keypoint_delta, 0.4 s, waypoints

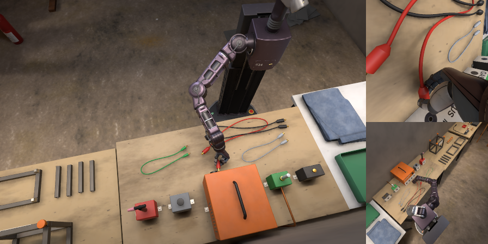R 160 1226 333, -30 70 -65, 84 52 17, 17, tips 13 25 104, 20 54 105, 5 54 106, -9 36 47, -18 35 42. Base. Camera 2123, -3 90 44, 100 3 0

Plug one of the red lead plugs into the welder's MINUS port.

R485496479534503486510489486t498520493i498490497m500489495r500500500l501499501 B499499500
